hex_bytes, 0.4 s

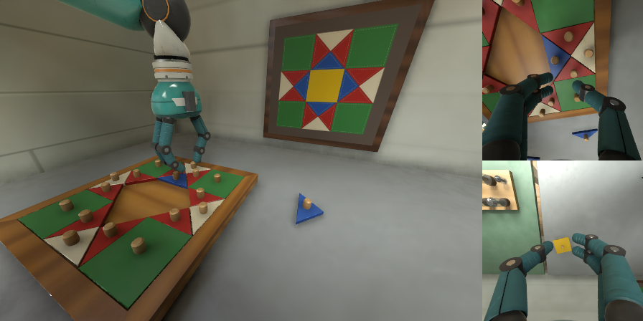R 549 -94 -59, 0 100 -1, -92 1 40, 29, tips 0 -23 146, 12 23 147, -12 22 147. L -113 137 307, 0 100 1, 63 -1 78, 29, tips 0 24 146, 12 -23 147, -12 -22 147. Base. Camera 210, 0 41 91, 100 0 0

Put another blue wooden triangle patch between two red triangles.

800800800800800800C4E8008008008008008008008008003EE99C7F17FF800D73C46800800800800800800800800800800800800
